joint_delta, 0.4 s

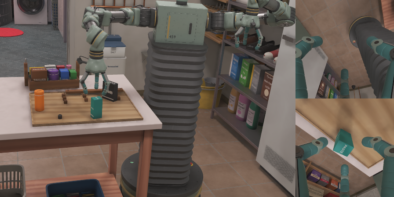R joints 98 48 -107 62 -110 100 45, 584 -436 1017, -1 1 -100, -46 89 1, 73, tips 0 -44 147, 39 22 147, -38 22 147. L joints 113 59 -80 120 -118 141 -58, 369 287 1214, 0 0 -100, 34 -94 0, 92, tips 0 53 146, 47 -27 147, -46 -27 147. Torso joints 433. Base. Camera 2235 -373 1648, -92 10 -37, 7 99 8

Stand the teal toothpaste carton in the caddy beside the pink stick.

R482482507484501482508499t500500500i500500500m500500500 L500501501501500500500499t500499500i500500500m500500500 B500500500
